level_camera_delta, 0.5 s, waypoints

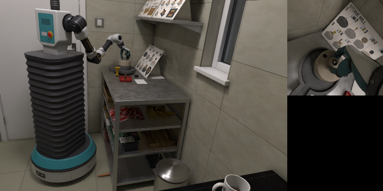R -155 404 1995, -3 100 2, 81 1 59, 34, tips 14 23 124, 24 72 125, 6 73 126, -10 43 56, -22 42 51. Base. Camera 1390, 3 36 93, 100 -8 0

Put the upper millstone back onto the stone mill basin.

R500507500500500500485t502524493i499488497m500487496r500500500l500500500 B500500500
